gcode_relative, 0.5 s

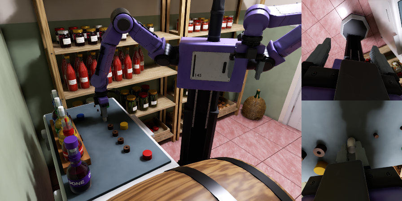R 206 -570 910, 0 0 -100, -80 -60 0, 20. L 321 102 1239, 0 0 -100, 0 -100 0, 94. Base. Camera 1124 -124 1522, -87 -16 -47, -18 98 0

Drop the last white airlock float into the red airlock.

T1 G91 G1 X59.8 Y-1.5 Z76.2 A-0.1 B-0.2 C0.8 S15.3
